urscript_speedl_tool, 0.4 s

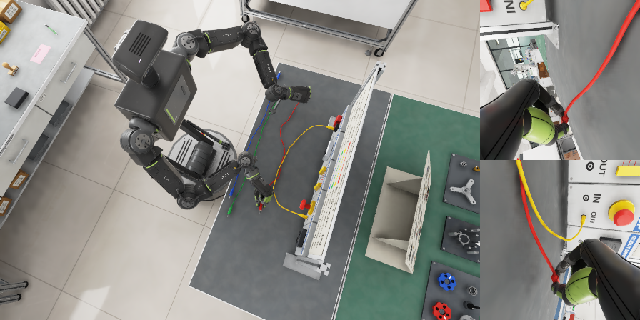R 6 1245 187, -21 62 -76, 95 -5 -30, 0, tips 12 35 124, 18 57 126, 6 45 63, -10 42 56, -22 42 51. L 239 1245 746, 41 59 69, -86 1 50, 0, tips 12 -34 124, 17 -56 127, 7 -43 65, -10 -40 58, -21 -40 52. Base. Camera 1290, -7 95 30, 100 7 0

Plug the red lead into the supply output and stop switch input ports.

speedl(in_tool([-0.026, 0.044, -0.074, -0.67, -0.13, -0.84]), a=5) # right
rq_move(254) # right
set_thumb([0.002, 0.002, 0.001]) # right
set_index([-0.001, 0.004, 0.003]) # right
set_middle([0.000, 0.000, 0.003]) # right
set_ring([0.000, 0.000, 0.000]) # right
set_little([0.000, 0.000, 0.000]) # right
speedl(in_tool([0.049, -0.059, -0.187, 0.40, -0.35, 0.97]), a=5) # left
rq_move(255) # left
set_thumb([-0.001, 0.006, 0.003]) # left
set_index([-0.001, -0.010, 0.004]) # left
set_middle([0.000, -0.003, -0.001]) # left
set_ring([-0.002, -0.004, -0.001]) # left
set_little([0.000, 0.000, 0.000]) # left
set_base([0.000, 0.000, 0.000])
